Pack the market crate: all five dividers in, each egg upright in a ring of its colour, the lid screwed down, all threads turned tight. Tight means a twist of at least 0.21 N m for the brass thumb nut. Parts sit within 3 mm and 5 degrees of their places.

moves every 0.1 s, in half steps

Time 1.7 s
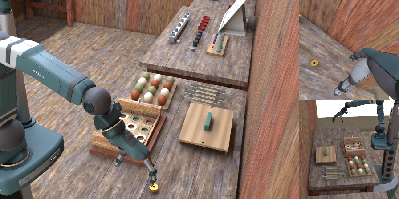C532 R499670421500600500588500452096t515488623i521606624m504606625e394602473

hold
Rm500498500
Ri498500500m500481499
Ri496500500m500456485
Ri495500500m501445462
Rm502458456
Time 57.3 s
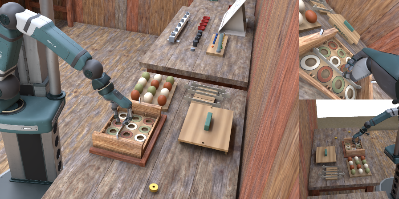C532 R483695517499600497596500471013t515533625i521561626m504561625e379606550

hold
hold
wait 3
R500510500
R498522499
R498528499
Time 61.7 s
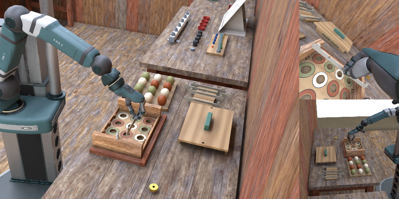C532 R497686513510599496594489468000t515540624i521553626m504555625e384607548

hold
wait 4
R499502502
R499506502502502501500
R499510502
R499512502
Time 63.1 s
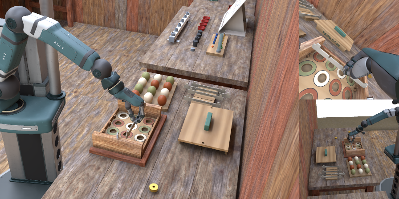C532 R496690513510599497594490467000t515540624i521553626m504555625e385608548

R500510500
R500510500
R500510500
R499512502i499491496m500496498
R499512502
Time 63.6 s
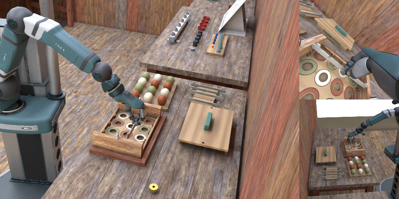C532 R496693513510599497594490467000t515540624i521553626m504555625e386608547

R500510500
R500510500
R500510500
R500510500
R500512500
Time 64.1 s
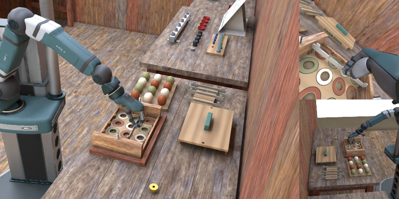C532 R497696513510599497594490467000t515540624i521553625m504554625e387609547

R500512500
R500510500
R500510500
R500510500
R499512502
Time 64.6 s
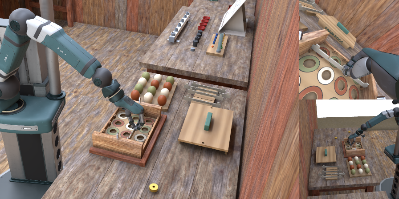C532 R497699513510599497594490467000t515540624i521553625m504554625e389610546

R499512502
R500512500
R500510500
R500510500
R500510500
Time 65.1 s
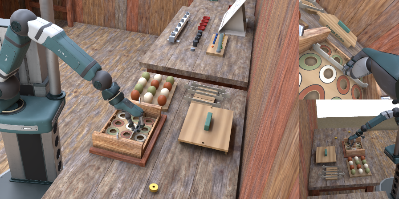C532 R497702513510599497594490467000t515540624i521553625m504554625e390610546

R500510500
R500508500
hold
hold
hold
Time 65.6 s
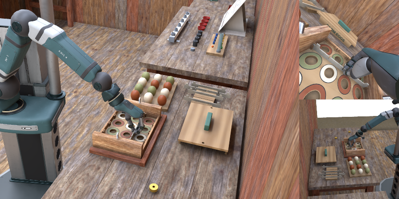C532 R497703513510599497594490467000t515540624i521553625m504554625e390610546

hold
hold
R500500500
hold
hold
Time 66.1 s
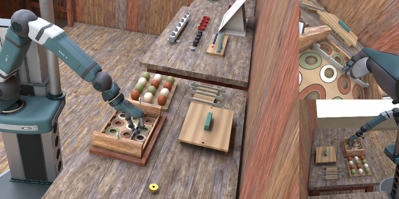C532 R497703513510599497594490467000t515540624i521553625m504554625e390610546

Rt502511497i499492497
R500500500
hold
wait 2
Rt502508497i499494498m500498499
Rt500502499i500498499m500499499
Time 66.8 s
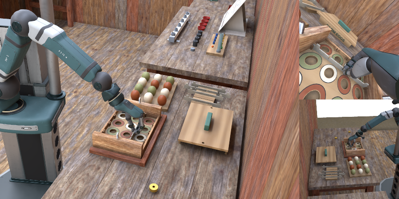C532 R497703513510599497594490467000t515540625i521553625m504554625e390610546

Rt500499500i500501500m500501500
Rt500497500i500503500m500503500
Rt500494500i500506500m500506500
Rt500493499i500508499m500507500
Rt500495500i500505500m500504501
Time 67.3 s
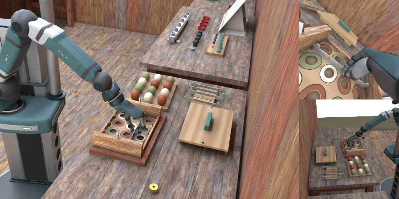C532 R497703513510599497594490467010t515534625i521558625m504560625e390610546

Rt500498500
R500496500m500499500
R500482500t500501500
R500462500
R497434501
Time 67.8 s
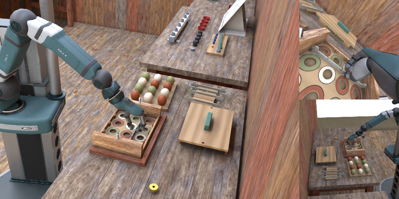C532 R497699513510599497594490467013t515532625i521561625m504561625e389610546

R497414501
R500408500
R500414500
R500436500
R500460500
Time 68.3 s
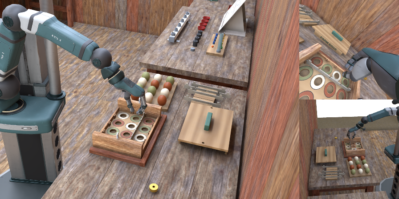C532 R496677513510599497594490467013t515533625i521561625m504561625e382607549

R500482500
hold
hold
hold
hold
Rt500494501i500508502m500496497
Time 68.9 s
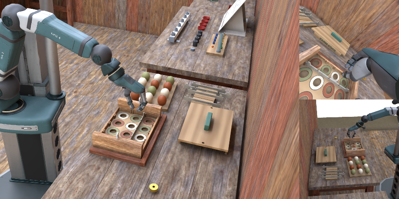C532 R496675513510599497594490467013t515533625i521561625m504561625e381606549

Rt500480503i498523503m501485484
Rt500465501i496536500m502483466
Rt500463497i495535496m502487460
Rt501473495i496523495m501496469
Rt500486497
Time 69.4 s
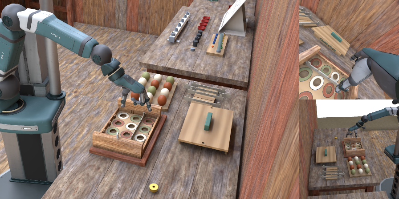C532 R496675513510599497594490467067t515491624i516604624m506542579e381606549

hold
Rm500501496
hold
Rm500501498
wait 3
R508500496493494500500t500516501i499482502
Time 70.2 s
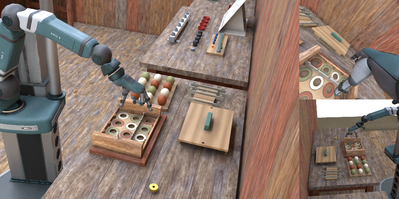C532 R496675513510599497594490467071t515488623i516606624m506543574e381606549

R516500491486486500500
R524500485480480501500t500514501i500485501
R528500483476476501500t500512500i500489500
R531500482472474498500t500513500i500489500
R531500482471474500500t500513500i500489500
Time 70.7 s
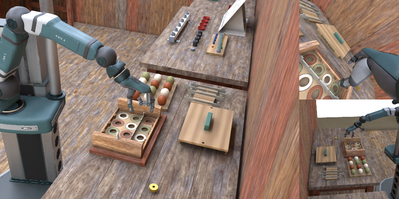C532 R503675509512597480598486487037t515510625i515582626m506543574e386608547

R529500481471474500500t500511500i500488500
R530502479471474500500t500509500i500487500
R532500481469476499500t500509500i500487500
R531500482469476499500t500510500i500494500
R529500481470476502500t500510500i500494500
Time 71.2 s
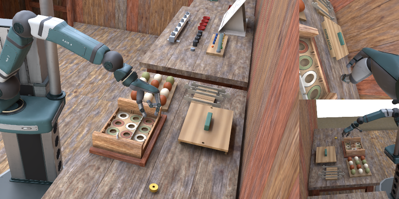C532 R512675503519589458598486514013t515525625i515565626m506543574e392611545

R529502481470476502500t501503499i501494499
R530502479468478501500t500503500i500497500
R529502481468478501500t500503499i500496499
R527502482470480502500t501507498i501494498m500500498
R525502483473482501500t500501500i500499500m500501500
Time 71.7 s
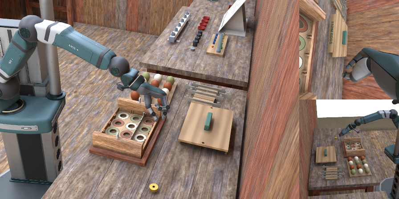C532 R520675497528574439593495537002t515533624i516558625m506543574e398615543

R519500486478486500500t500500501i500503501m500500501
R511502491486492500500i499504501m500500501
hold
hold
hold
B500500501
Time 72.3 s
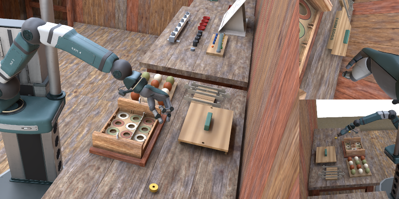C532 R523675495532567433590500543004t515533625i516560625m506544574e400616543

B500500508
B500500523
R501500503 B500500539
R502500504 B500500553
B500500563
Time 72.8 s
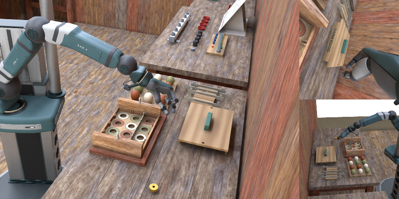C532 R530675512539567437585500552004t515533625i516560625m506544574e403616547

R499498502498500499500 B500500570
R499498502 B500500571
R499498502500500500500 B500500568
R500500500 B500500561
B500500551
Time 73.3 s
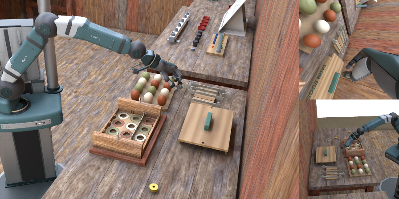C532 R540675558554567449569500572004t515533625i516560625m506544574e408616560

B500500538
R499500497 B500500523
B502500510
R499500497 B510500510
B523500521
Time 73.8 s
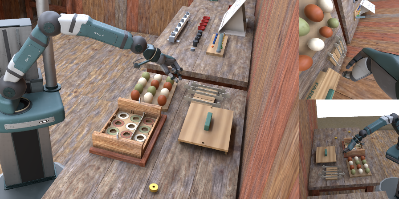C532 R541675572558567453563500578004t515533625i516560625m506544574e409616563

R501500498 B537501535
B549502545
R499500502 B557503553
B561503557
B562503558
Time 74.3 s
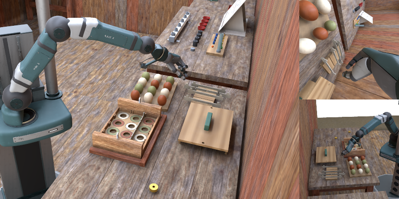C532 R550675581565567464549500587004t515533625i516560625m506544574e422616549

R502500501 B560503555
B555503551
B545502542
B533501531
R497498501 B520501518
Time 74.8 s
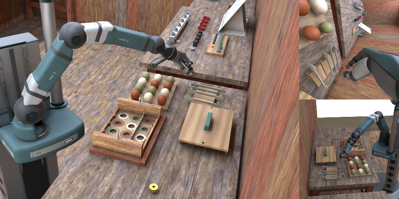C532 R558675590570567476533500594004t515533625i516560625m506544574e437616537

R498500499
R499500497
hold
hold
hold
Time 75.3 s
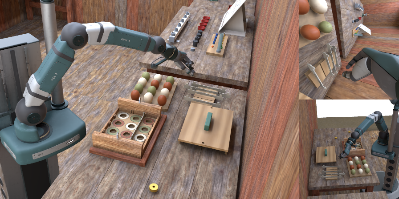C532 R558675590570567476532500595004t515533625i516560625m506544574e438616536

hold
R523508508500500500500
R549518516500502500500
R575530524
R592534528500502500500
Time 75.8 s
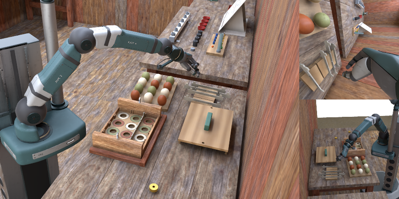C532 R568678593570567475533500594004t515533625i516560625m506544574e446623539

R595540530
R588548530501502498500
R564556523
R539562514
R519552508
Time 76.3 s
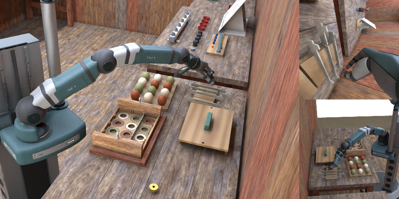C532 R587692599569567474534500594004t515533625i516560625m506544574e463647547

R508540503
R502520501
hold
hold
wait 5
R498500499
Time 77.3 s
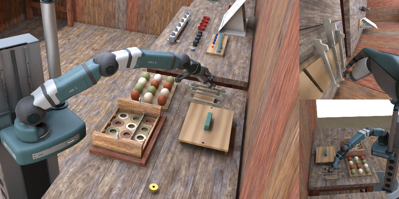C532 R588697600570567475534500594004t515533625i516560625m506544574e465650547

hold
hold
hold
R500516500
R500532500
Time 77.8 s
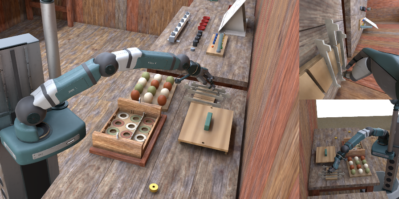C532 R588700600570567475534500594004t515533625i516560625m506544574e465650547

R500534500
R500526500
R498514499
R500506500
hold
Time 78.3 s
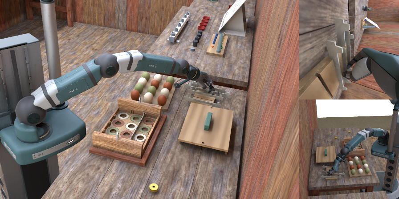C532 R588704600570567475534500594004t515533625i516560625m506544574e465651548

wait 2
Rt500506500i501496500
hold
Rt500506500i501495500
Rt500506499i500495500
Rt500505500
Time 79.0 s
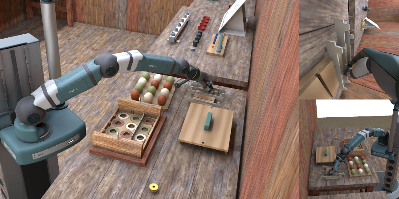C532 R588704600570567475534500594000t515539625i516556626m506543574e465651548

Rt500502499i500499499
Rt500505498i501495498m500500499
Rt501509496i502491496m500500497
Rt501511496i502489496
Rm500500497
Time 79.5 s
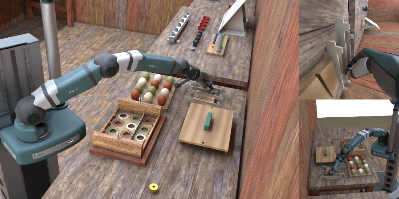C532 R588704600570567475534500594000t515541624i517554625m506544572e465651548

Rm500500497
Rm500500497
R498492499m500500497
R498480499
R498458499m500500497
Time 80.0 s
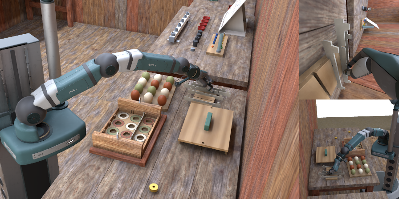C532 R588702600570567475534500594000t515541624i517554625m506544568e465650547

R501436498
R499414497m500500497
R496398495
R487402477503504499500m500501498
R471424450506508499500
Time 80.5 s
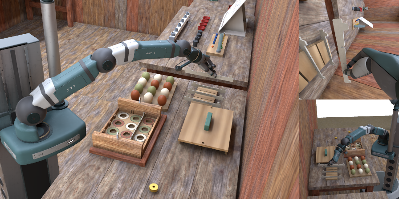C532 R586679596570567474536498593000t515541624i517554625m506544564e462644546

R459452425507510497500
R449478411508512496500
R446494404508514496500
R444498400509516497500
R446500404509516497500
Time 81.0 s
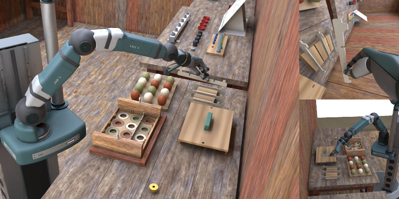C532 R572674572569566471547489588000t515541624i517554625m506545564e445621533

R450502409508514496500
R462500424505512496500
R473500446503508499500
R485500468502506501500
hold
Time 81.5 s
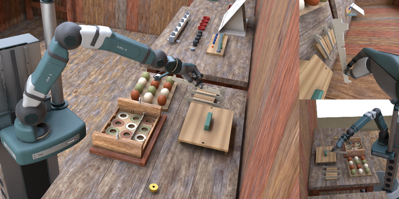C532 R564674558569566469553484583000t515541624i517554625m506545564e435612526

hold
hold
R501500498
hold
B500500499
B500500490
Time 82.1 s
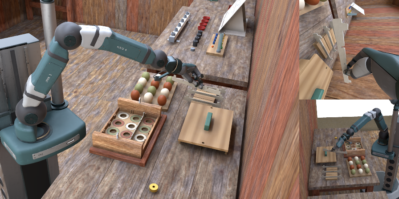C532 R564674557568566468554484583000t515541624i517554625m506545564e435612526

B500500475
R499500497 B500500458
R501500496 B500500444
B500500435
B500500431
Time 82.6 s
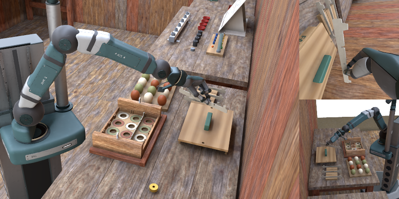C532 R567674523561566456568485571000t515541624i517554625m506545564e434612518

B500500434
B501500440
B501500452
Rt502509497m500500499 B501500466
R499500502 B501500484
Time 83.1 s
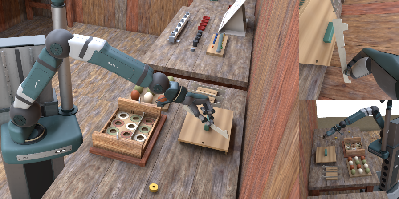C532 R564674491552566446580484558000t515541624i517554625m506545563e431612508

B498500495
R501500503 B492500495
R499498502 B485500490
B478500487
B470500483
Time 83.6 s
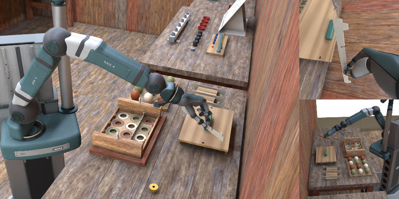C532 R559674489549566443583484554000t516541624i517554625m506545563e428612512

B463500479
R500498500 B458501473
R499500497 B452501467
B447501464
B442501460
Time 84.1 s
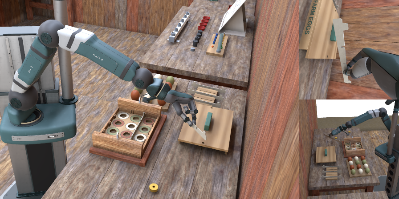C532 R546674491542566437589485543000t516541624i517554625m506545563e420612529

B438502455
B434502450
B432502448
B429503446
R498500499 B428503444
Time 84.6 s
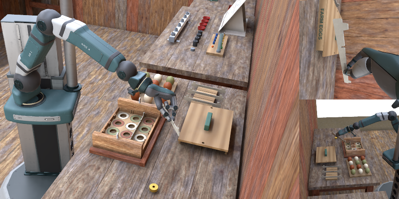C532 R527674496529566431596484525000t516541624i517554625m506545563e410612557

B427503444
R500498500 B427503444
B427504443
B428504443
B431503447
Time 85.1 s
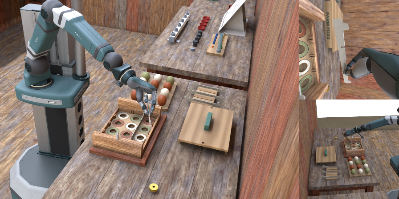C532 R507674505514566426599484505000t516541624i517554625m506545563e406612589

B434503451
B437503452
B441503454
B445503458
B451502463
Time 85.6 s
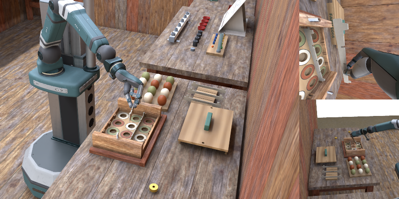C532 R492674515501566425598485488000t516541624i517554625m506545563e407612616

B457502469
R500500500 B463501473
B469501477
B475501482
R502500501 B482501487
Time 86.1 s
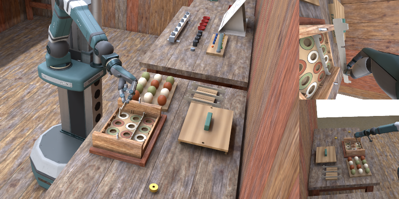C532 R486674522494566425597485479000t516541624i517554625m506545563e410612631

B490501493
hold
hold
hold
R500500500
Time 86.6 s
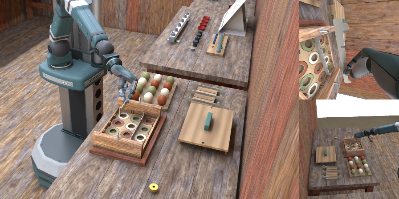C532 R486674523494566425596484479000t516541624i517554625m506545563e411612634

hold
hold
hold
hold
R488506478503504499500 B500500500
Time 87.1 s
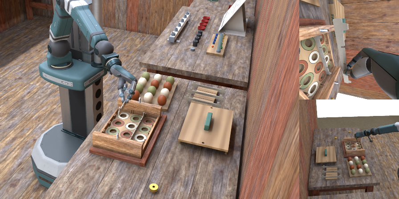C532 R486674522493566425596484478000t516541624i517554625m506545563e411612633

R478514457506508499500
R478536454506510499500
R483554467503506499500
R491552482501504498500
R496540492
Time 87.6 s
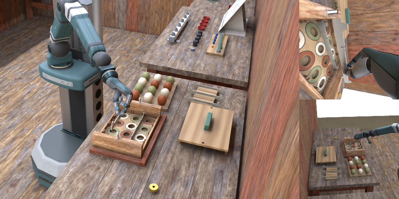C532 R481685514490569428595484471000t516541624i517554625m506545563e414617626

R497520501500500500500
hold
hold
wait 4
R500502500
R502506501498500499500
